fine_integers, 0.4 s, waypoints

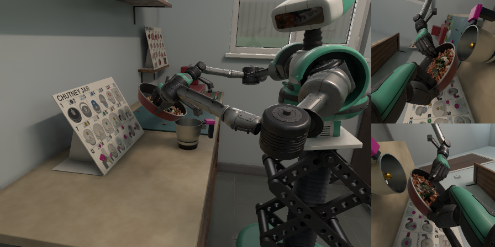R 580 -87 992, 60 36 -72, -11 92 37, 0, tips 15 41 124, 20 53 126, 5 53 125, -12 55 121, -27 53 108. L 584 121 990, 61 -33 -72, 10 93 -34, 0, tips 16 -40 124, 22 -52 126, 3 -53 125, -12 -55 120, -27 -58 109. Base. Camera 333 1004 1244, 16 -94 -32, -98 -17 3
57976,-8720,99193,180,24329,5167,0,1534,4122,12415,2015,5305,12592,519,5272,12540,-1210,5532,12149,-2683,5279,10817,58367,12073,98984,-232,24233,-4769,0,1587,-4048,12397,2165,-5202,12604,342,-5287,12544,-1232,-5520,12040,-2684,-5764,10860,0,0,0

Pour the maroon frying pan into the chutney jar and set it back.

57632,-10645,99686,127,23584,5128,0,2031,7803,10319,1915,3087,11485,507,4260,12009,-1209,5123,11947,-2688,5276,10815,57952,10263,99551,-38,23550,-4578,0,1995,-7543,10399,1906,-2952,11438,443,-4175,11940,-1214,-5352,11972,-2687,-5796,10859,-17,-44,-3
